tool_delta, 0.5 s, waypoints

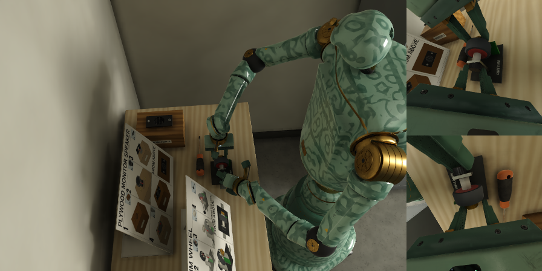R 2 1346 865, 1 100 -1, -100 1 -5, 37. L 12 1353 779, -49 54 68, 76 65 3, 26. Base. Camera 1415, -4 81 58, 100 5 0

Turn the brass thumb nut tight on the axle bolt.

R499491528498500501499 L500500500500500500474 B500500500
